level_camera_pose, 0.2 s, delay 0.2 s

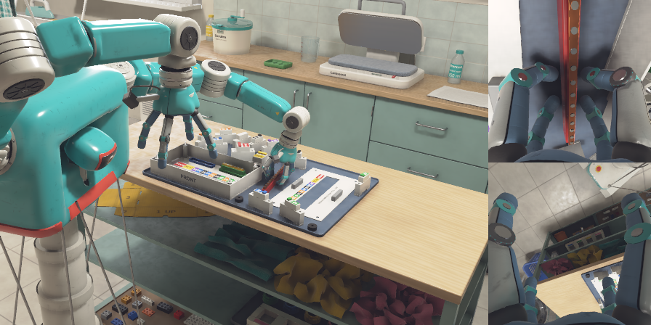R -115 389 936, 0 100 0, 25 0 97, 126, tips 0 -73 123, 72 0 123, 0 72 123, -72 0 123. L 126 729 1536, -23 97 9, -91 -18 -38, 37, tips 0 25 123, 25 0 123, 0 -26 123, -26 0 123. Base. Camera 756, 1 40 91, 100 -4 0
R471597484500600500525500597126t500500500i500500500m500500500r500500500 L532682634477597509409482462037t500500500i500500500m500500500r500500500 B500500500

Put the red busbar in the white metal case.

L532682634477597509409482462020t500494500i491500499m500507499r507500499
